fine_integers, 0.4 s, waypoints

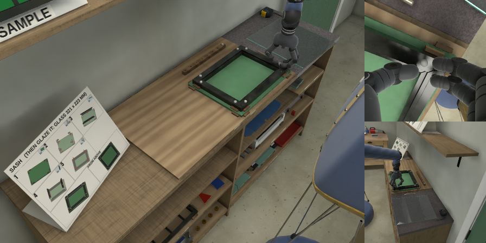R 517 -601 64, 0 0 -100, -98 -18 0, 18, tips 0 -21 158, 15 20 160, -15 19 160. Base. Camera 162 823 1124, 37 -58 -73, -84 -54 0
51683,-60060,6385,-24104,20137,-67,1832,0,-2142,15845,1517,1971,16019,-1517,1908,15971,0,0,0

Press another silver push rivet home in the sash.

50103,-61164,7171,-24109,20141,-56,1832,0,-2218,15841,1517,1972,16029,-1517,1929,15973,0,0,4
